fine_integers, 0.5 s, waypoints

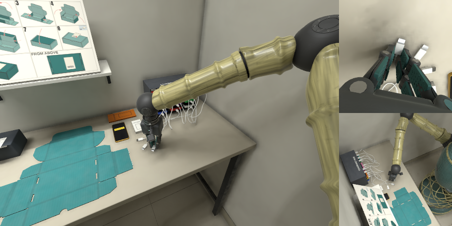R 640 87 26, 16 -4 -99, 22 98 0, 15. Base. Camera 140 4 532, 83 3 -56, 3 -100 0
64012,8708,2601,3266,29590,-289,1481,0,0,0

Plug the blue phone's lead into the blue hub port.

56969,495,6278,11040,27744,-1075,0,10,0,4
